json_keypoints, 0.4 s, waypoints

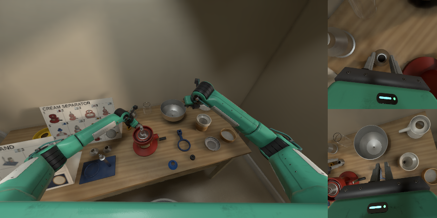R 657 -155 258, 48 8 -88, 16 -99 0, 13. L 679 199 29, 31 -32 -90, -72 -69 0, 42. Base. Camera 137 1 762, 70 0 -72, 1 -100 0
{"right": {"points": [599.5, -164.9, 363.3, 653.9, -139.0, 258.2, 659.3, -171.9, 258.2]}, "left": {"points": [642.0, 237.2, 136.7, 656.9, 177.6, 29.1, 701.7, 220.7, 29.4]}, "base": [0.0, 0.0, 0.000]}

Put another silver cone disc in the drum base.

{"right": {"points": [599.5, -165.0, 363.2, 653.9, -139.0, 258.1, 659.4, -171.9, 258.1]}, "left": {"points": [641.4, 237.7, 136.9, 666.1, 187.1, 29.4, 692.2, 212.2, 29.6]}, "base": [0.1, -0.2, 0.000]}
